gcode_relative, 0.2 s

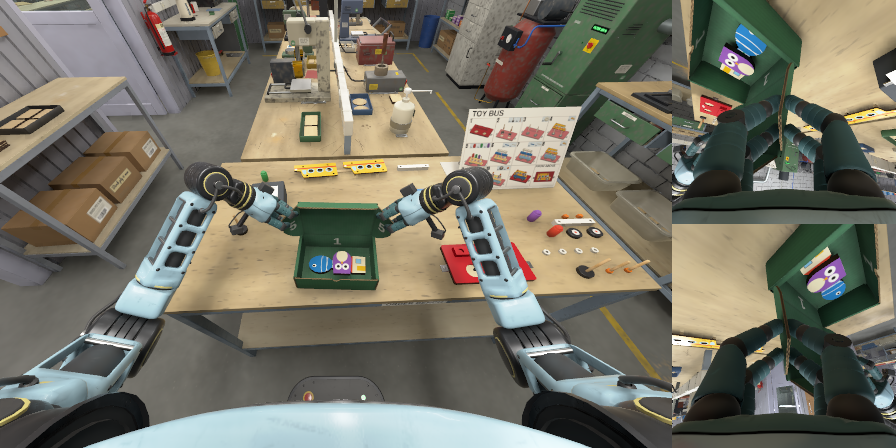R 509 -135 1033, 30 50 -81, -73 66 14, 0, tips 19 -6 131, 19 7 130, -19 8 131, -19 -6 130. L 517 127 1033, 27 -52 -81, 77 62 -14, 0, tips 19 7 131, 19 -7 131, -19 -8 131, -19 6 130. Base. Head 0 52. Camera 129 0 1496, 62 0 -79, 0 -100 0

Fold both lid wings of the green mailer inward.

T1 G91 G1 X-5.6 Y6.6 Z-0.8 A6.2 B3.3 C-10.7 S0.0
T2 G91 G1 X-5.3 Y-6.5 Z-0.9 A-6.4 B3.7 C10.1 S0.0
